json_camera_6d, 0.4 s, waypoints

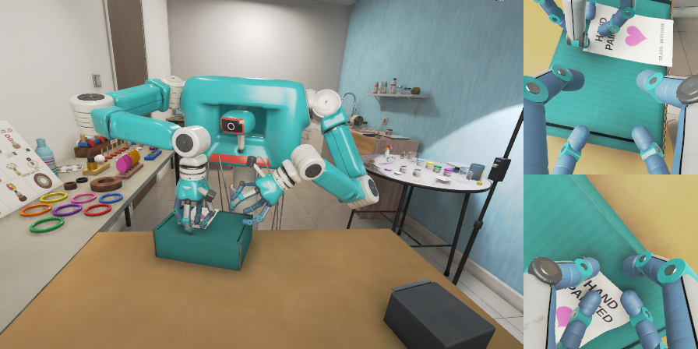R -174 126 613, -6 96 28, -99 -8 6, 29, tips 0 -21 123, 22 0 123, 0 21 123, -21 0 123. L -56 91 633, -79 57 22, -45 -79 43, 59, tips 0 36 123, 37 0 123, 0 -36 123, -36 0 123. Base. Camera 425, 6 -94 -32
{"right": {"position": [-0.174, 0.126, 0.613], "rotation": [-0.083, 0.279, -0.957, -0.995, -0.081, 0.062], "gripper": 0.029, "thumb": [0.000, -0.021, 0.123], "index": [0.022, 0.000, 0.123], "middle": [0.000, 0.021, 0.123], "ring": [-0.021, 0.000, 0.123]}, "left": {"position": [-0.056, 0.091, 0.633], "rotation": [-0.417, -0.241, -0.877, -0.445, -0.787, 0.428], "gripper": 0.059, "thumb": [0.000, 0.036, 0.123], "index": [0.037, 0.000, 0.123], "middle": [0.000, -0.036, 0.123], "ring": [-0.036, 0.000, 0.123]}, "base": [0.000, 0.000, 0.000]}

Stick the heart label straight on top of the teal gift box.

{"right": {"position": [-0.175, 0.128, 0.614], "rotation": [-0.081, 0.279, -0.957, -0.995, -0.085, 0.059], "gripper": 0.030, "thumb": [0.000, -0.024, 0.125], "index": [0.022, 0.000, 0.123], "middle": [0.000, 0.018, 0.122], "ring": [-0.025, 0.000, 0.125]}, "left": {"position": [-0.076, 0.111, 0.645], "rotation": [-0.573, -0.303, -0.761, -0.348, -0.751, 0.561], "gripper": 0.059, "thumb": [0.000, 0.036, 0.123], "index": [0.036, 0.000, 0.123], "middle": [0.000, -0.036, 0.123], "ring": [-0.036, 0.000, 0.123]}, "base": [0.000, 0.000, 0.000]}
